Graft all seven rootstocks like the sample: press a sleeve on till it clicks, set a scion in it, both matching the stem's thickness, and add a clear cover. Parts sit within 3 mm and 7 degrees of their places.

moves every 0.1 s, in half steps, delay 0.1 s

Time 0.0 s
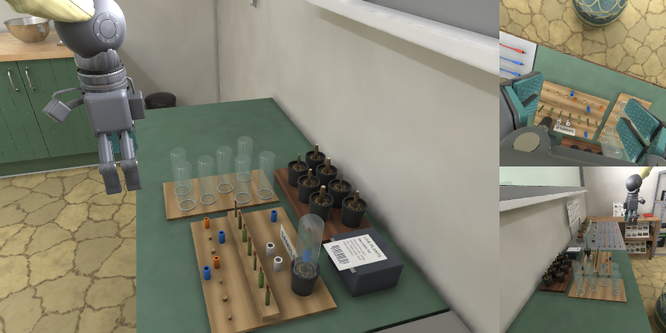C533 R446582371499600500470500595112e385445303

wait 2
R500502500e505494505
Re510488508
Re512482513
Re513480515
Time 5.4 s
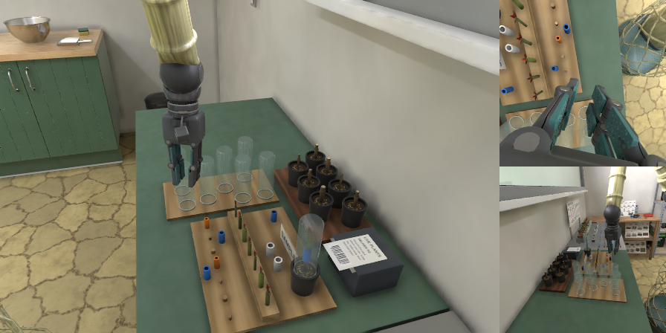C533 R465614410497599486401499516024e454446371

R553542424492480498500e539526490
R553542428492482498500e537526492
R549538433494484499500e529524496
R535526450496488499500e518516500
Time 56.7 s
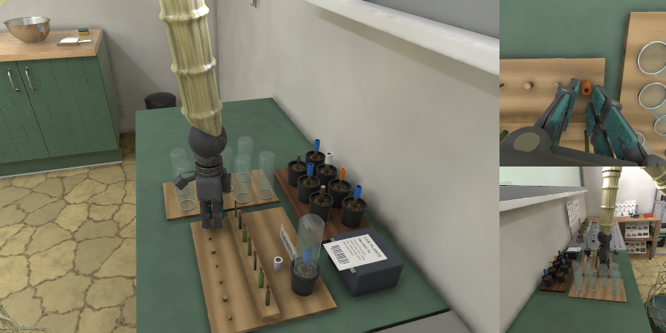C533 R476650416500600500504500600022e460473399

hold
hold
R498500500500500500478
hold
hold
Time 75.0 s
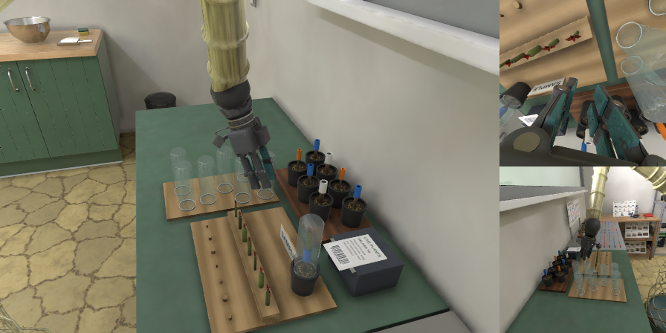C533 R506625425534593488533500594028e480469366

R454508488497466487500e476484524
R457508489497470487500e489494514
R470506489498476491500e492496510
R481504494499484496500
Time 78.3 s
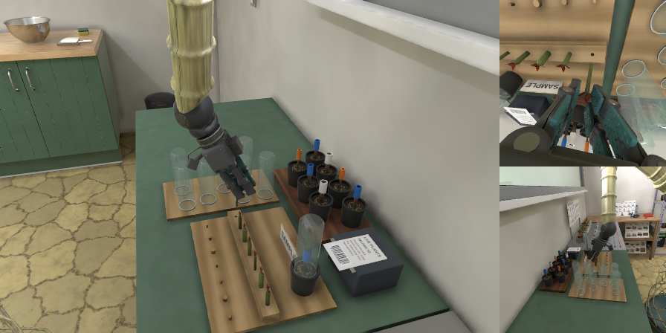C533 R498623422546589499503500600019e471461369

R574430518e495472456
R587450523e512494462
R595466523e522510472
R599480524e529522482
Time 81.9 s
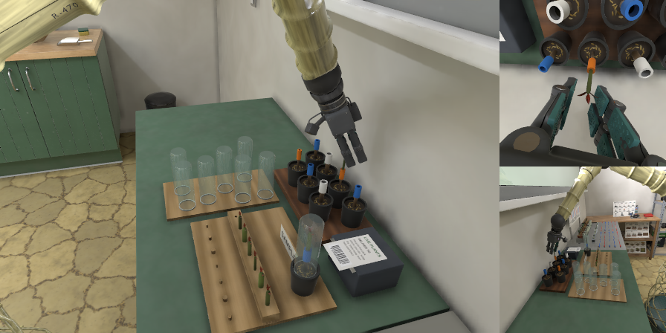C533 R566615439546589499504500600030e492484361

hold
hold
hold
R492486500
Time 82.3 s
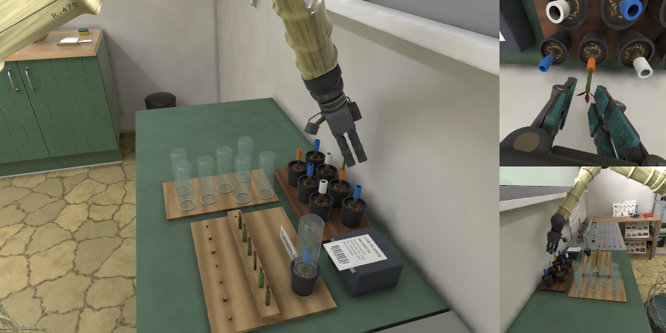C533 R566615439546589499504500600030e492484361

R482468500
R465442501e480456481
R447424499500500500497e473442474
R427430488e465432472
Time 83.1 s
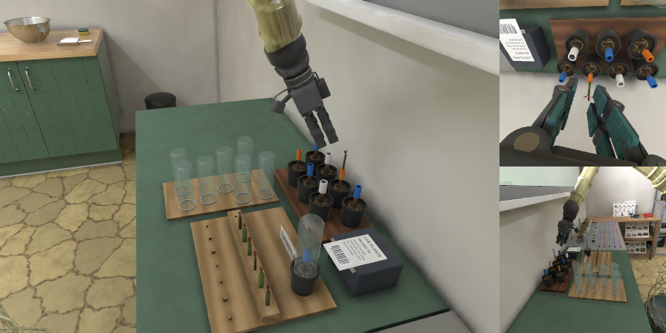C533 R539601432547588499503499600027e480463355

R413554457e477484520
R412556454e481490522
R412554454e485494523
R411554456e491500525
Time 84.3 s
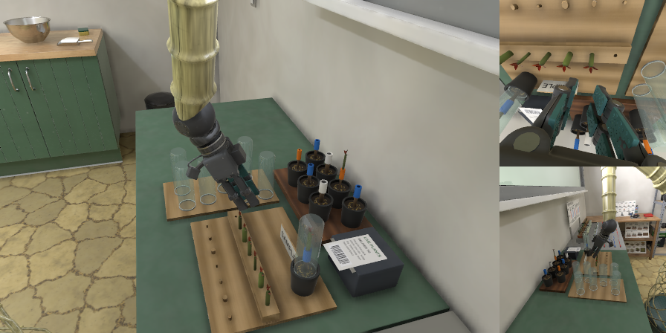C533 R498627410546589499504500600027e477465364

hold
R500502500
R500512502
R498526502
R500536500
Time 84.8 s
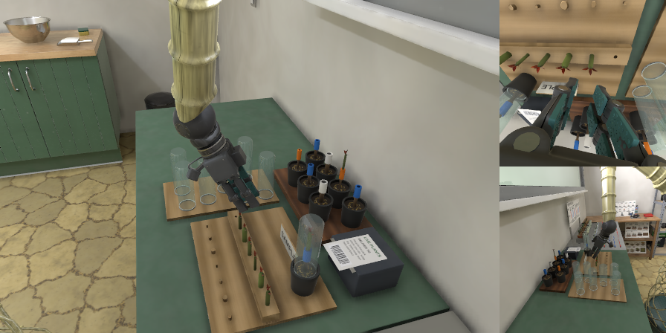C533 R498629410546589499503500600027e478466365

R500542500
R500542500
R498540500
R498532500
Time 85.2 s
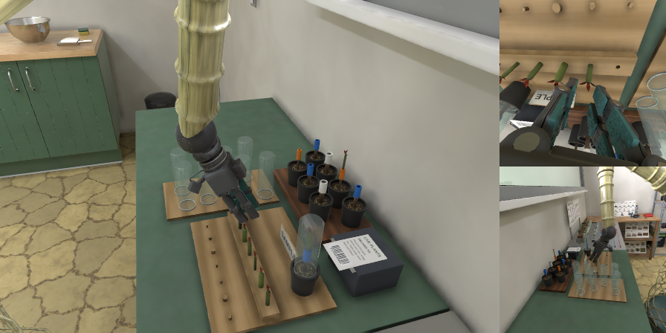C533 R498639410546589498504500600027e483475369

R500520500
R500508500
hold
hold
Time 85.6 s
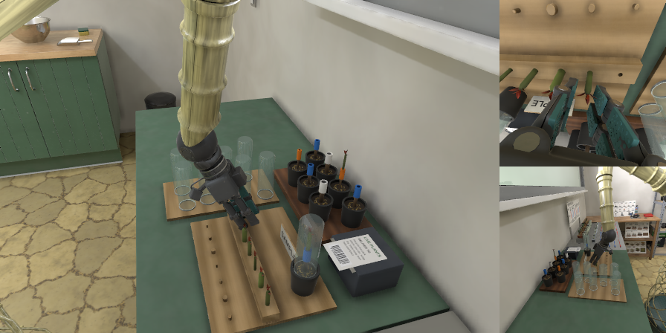C533 R498642410546589499504500600027e484478369

R498500502500500500491
hold
hold
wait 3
R500486500
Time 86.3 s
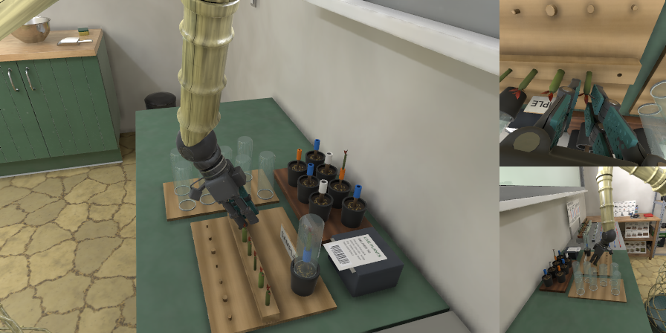C533 R498642410546589499504500600019e484478370

R500468500
R500444500
R500424502
R506408510
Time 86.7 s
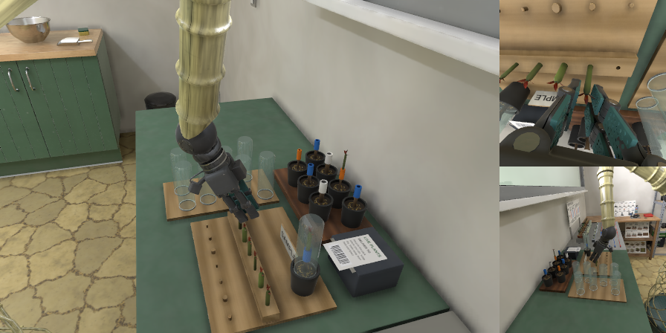C533 R498633410546589499503500600019e480468365

R514404519
R527408535
R539418547
R550434560
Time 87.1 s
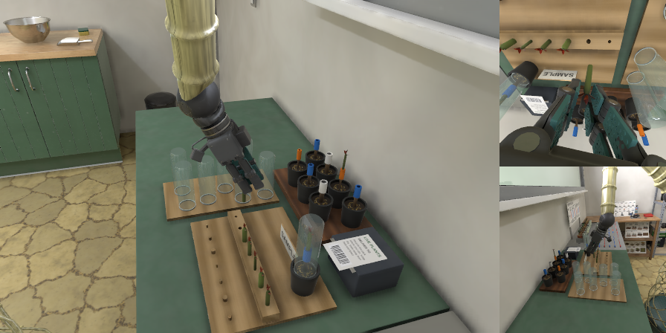C533 R502613416546589499503500600019e469454360

R559450568e495498505
R564466573e512516513
R567478578e520528519
R567486580e523538525
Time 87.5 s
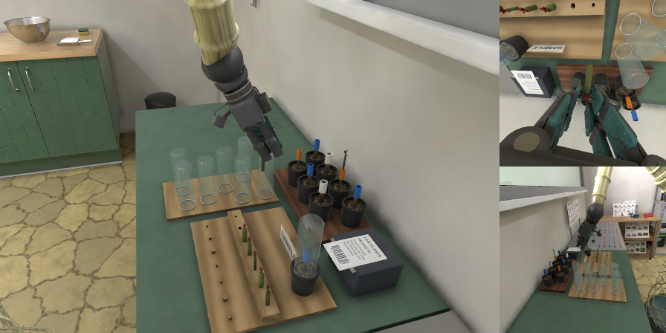C533 R515603431546589498504500600019e471456362

R567490578500500498500e524542530
R567492578e526546532
R567492580e525548534
R567494578e523552536
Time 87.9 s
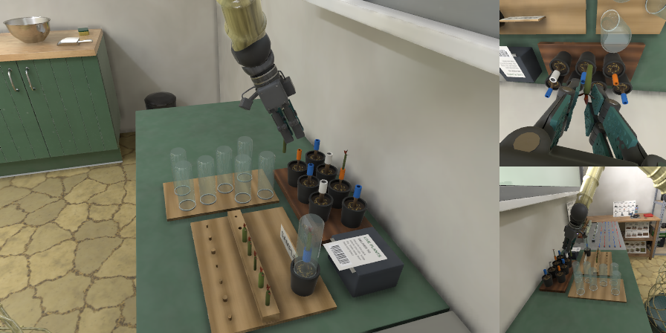C533 R528601446546589498504500600019e475464367

R567496580e520556539
R567498580e519562543
R567502578e518566547
R564514573e516570549
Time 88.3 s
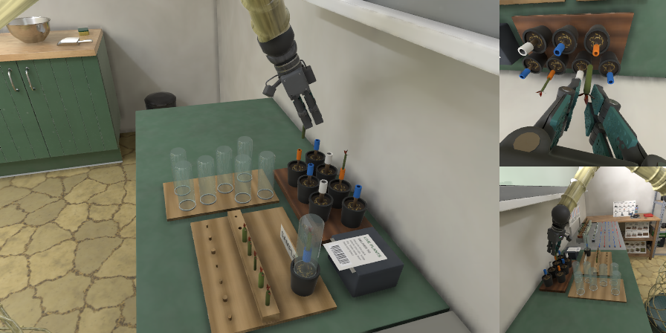C533 R543601464546589498504501600019e480476376

R555524565e512570548
R536528543
R514526519
R503514503
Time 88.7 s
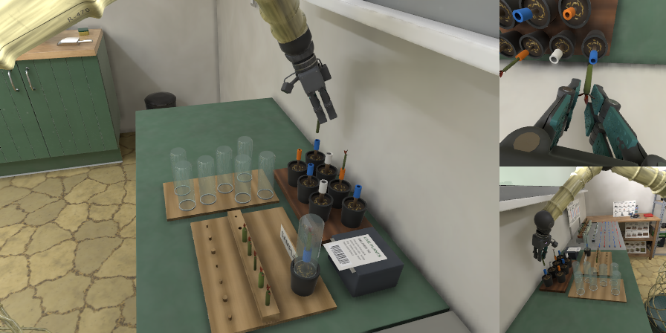C533 R555606478546589498504501600019e483492386

R500502500
hold
hold
R498508500
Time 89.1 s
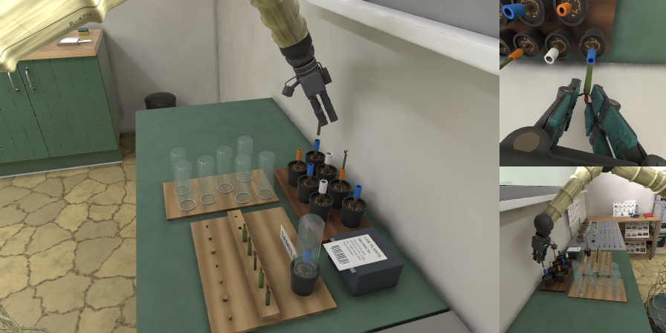C533 R555607478546589498504500600019e483492386

R498516500
R498520500
R500520502
R500520502
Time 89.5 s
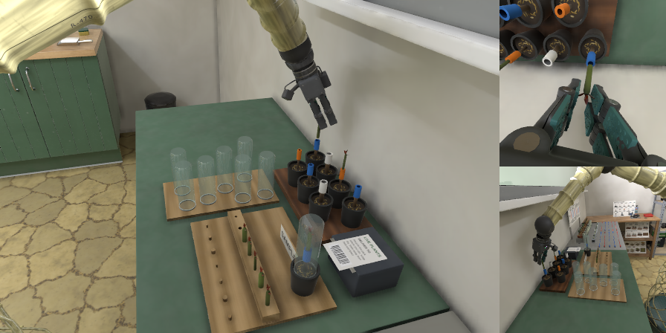C533 R555610478546589498504500600019e483494388

R498518500
R498516500
R498514500
hold
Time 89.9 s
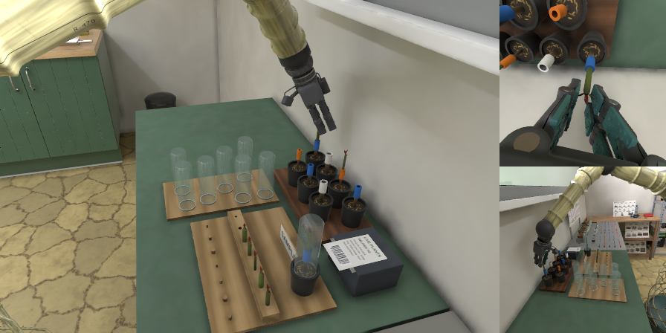C533 R555615478546589498504500600019e483496389

R500502500
hold
hold
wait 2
R498500500500500500511
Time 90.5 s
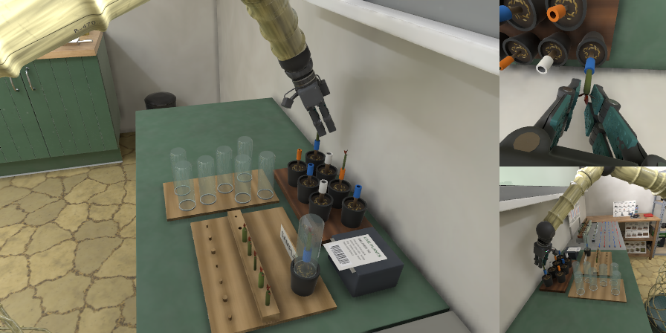C533 R555615478546589498504500600019e483496389

hold
hold
hold
hold
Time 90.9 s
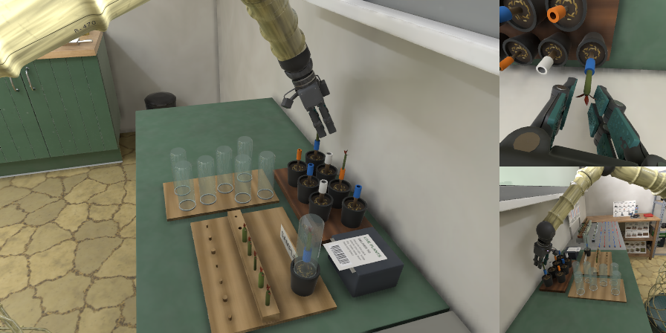C533 R555615478546589498504500600030e483496389

hold
R492484500e502492492
R484468501
R469440499
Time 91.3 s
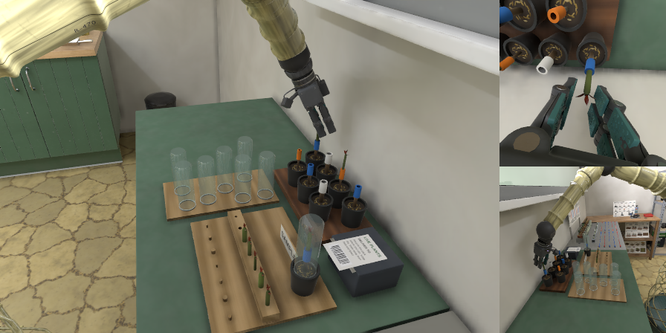C533 R554613478546589498504500600030e483494388

R454420496
R444410486e477422466
R441412471500500500497e479420455
R443424451500496502500e480418440
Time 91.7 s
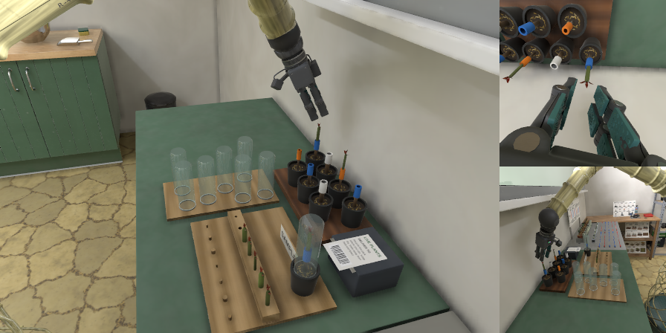C533 R546599476547588499503500600030e479482384

R443440432498492502500e483420429
R447462415498488502500e489428418
R453480404500486500500e492438412
R459498397500486502500e496450413
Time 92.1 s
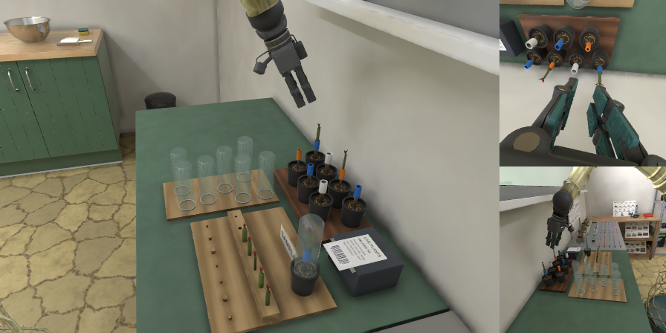C533 R532585460547588502496500600027e474461364

R466512394498486502500e498460416
R468518393498486502500e499468418
R468520395498488502500e499472420
R470518395500488500500e497476420
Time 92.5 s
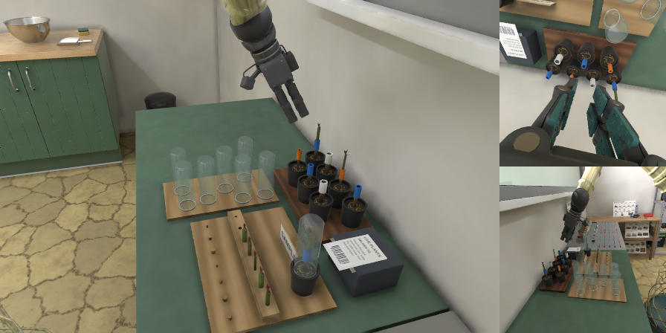C533 R526587440546588507486500599027e474455350

R470518395500488500500e497480420
R468520395498486502500e497482418
R470520395498486502500e498488416
R470520395498488500500e499494410
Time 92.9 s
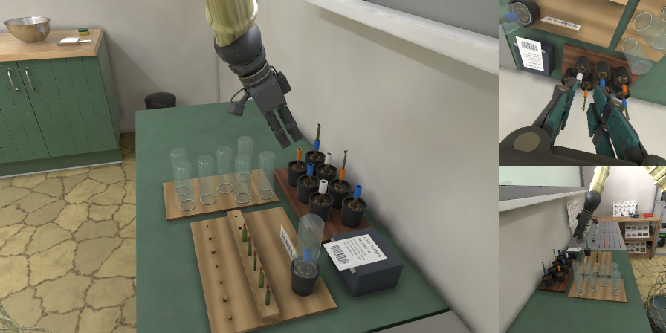C533 R518591414545588512475500597027e473449327

R470518395498488500500
R470518395498488502500
R470518395500488502500
R470520395500488500500
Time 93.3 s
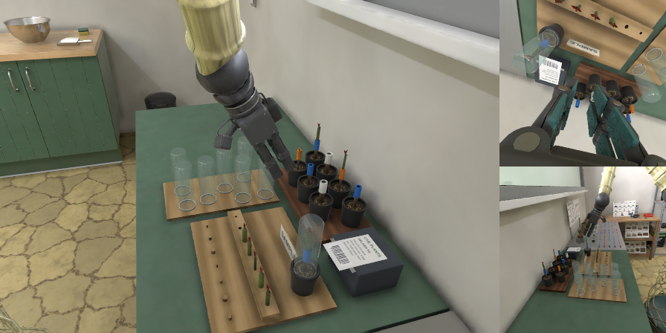C533 R512595391544589516466500594027e472450305

R472524396498486500500
R477534401498486500500e488510422
R482544406498484500500e491512439
R493562419498486500500e514542434
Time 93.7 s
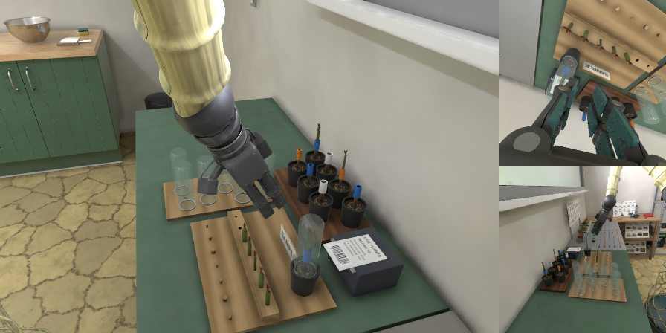C533 R507600371542588521457499590027e471453288

R504580433498492502500
R521592462
R529590488498500500500
R524566503e549574490
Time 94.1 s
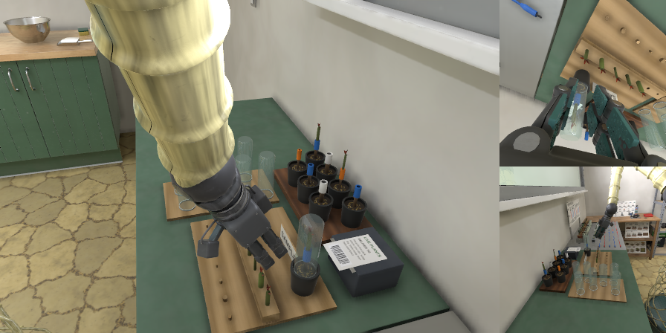C533 R507617357540589524450499587027e478467275

R515538507e530542502
R505514505
hold
hold
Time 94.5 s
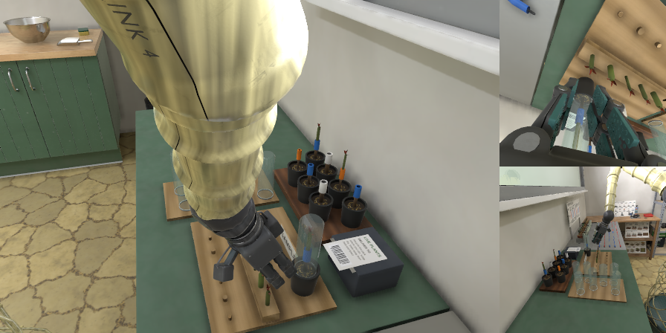C533 R512627358540589523450500587027e486479273

hold
hold
hold
R500500502
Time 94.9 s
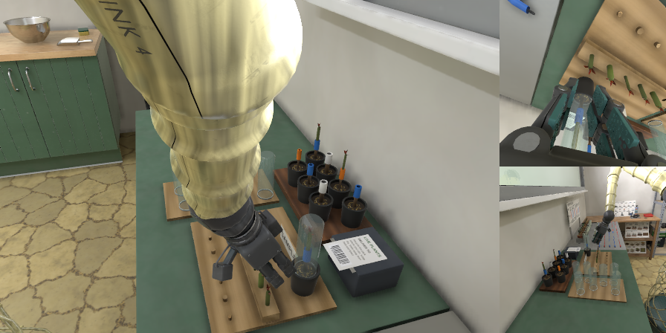C533 R511627358540589523450500587027e486479273

hold
hold
hold
R502512502
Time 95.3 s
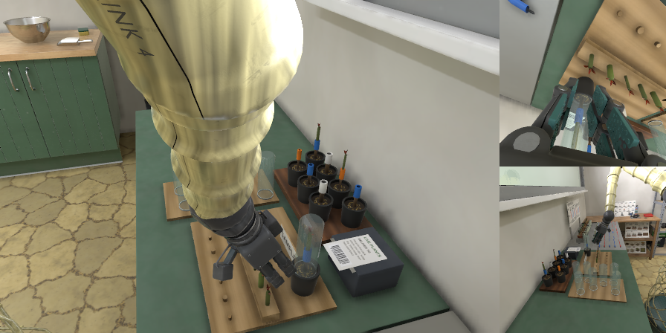C533 R511627358540589523450500587027e486479273

R502526502
R502536500
R502540500
R500542502
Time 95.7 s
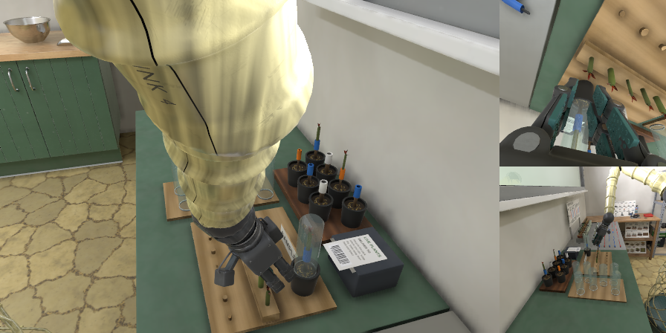C533 R512632358540589523450500587027e489485272

R498540502
R498530500
R498518500e507520497
R498508500
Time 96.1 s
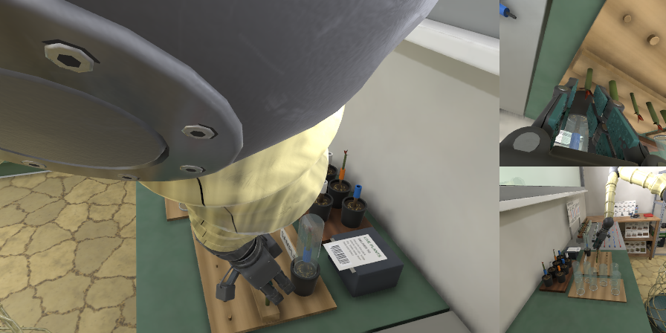C533 R512641358540589523450500587027e493496269

hold
hold
R500498500500500500492
hold
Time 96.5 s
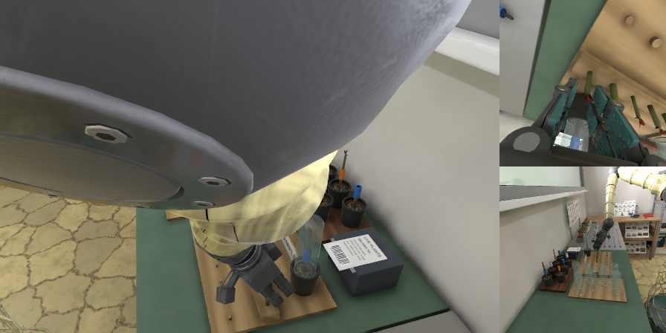C533 R512642358540589523450500587027e493497270

hold
R498500502500500500497
hold
hold
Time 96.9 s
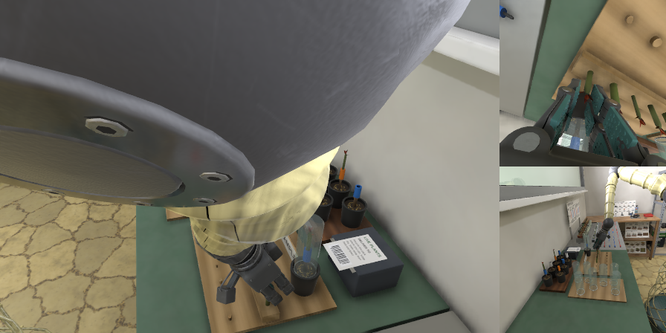C533 R512642358540589523450500587019e493497270

R498500500500500500496
R498500500500500500509
R500498500500500500490
hold
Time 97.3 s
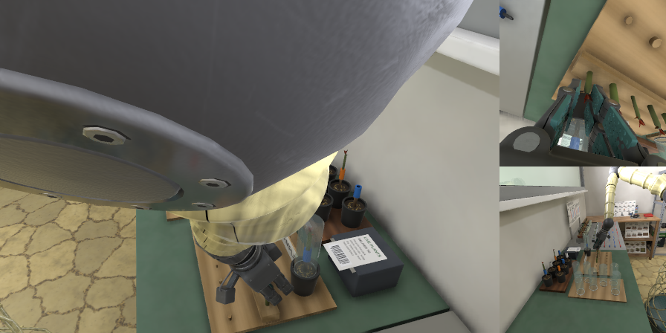C533 R512642358540589523450500587018e493497269

R500500502
R498500502500500500510
hold
R500498500500500500497
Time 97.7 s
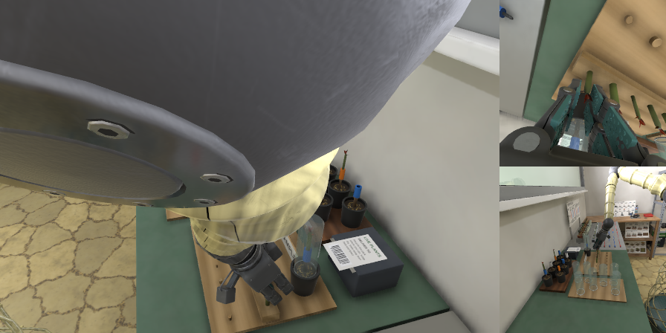C533 R512642358540589523450500587027e493497270

R500498500500500500490
hold
R498500502
hold
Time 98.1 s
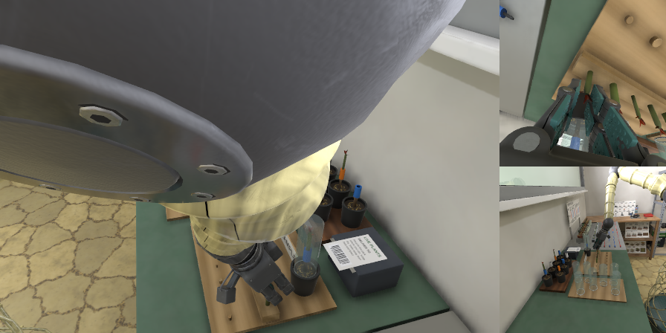C533 R512642358540589523450500587019e493497270

hold
R500484500
R500464500
R498438502
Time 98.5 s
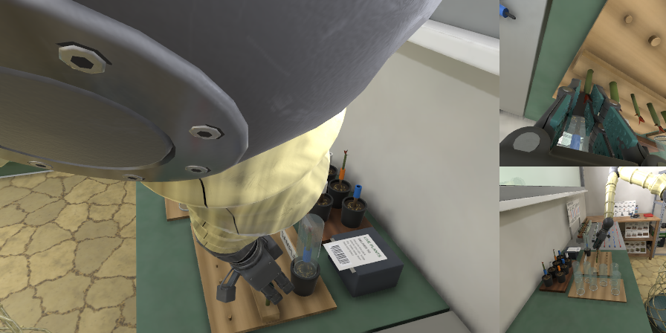C533 R512640358540589523450500587019e493495270

R498416502e458400526
R498398502e441378534
R498392502e428370540
R500400502e426382541
